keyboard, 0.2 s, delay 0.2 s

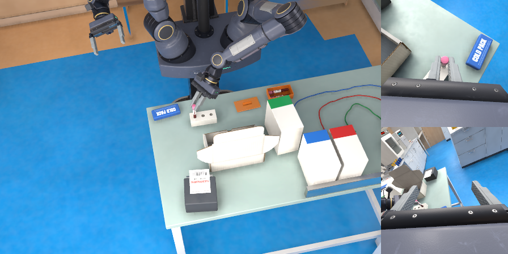R -402 1337 1318, 23 29 -93, -93 34 -13, 110. L -76 1552 1169, -51 74 -44, -65 0 76, 14. Base. Camera 1659, -5 82 57, 100 6 0

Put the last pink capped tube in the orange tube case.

R> w1 L> d30 r8 w10 i2 e2 l6 x5
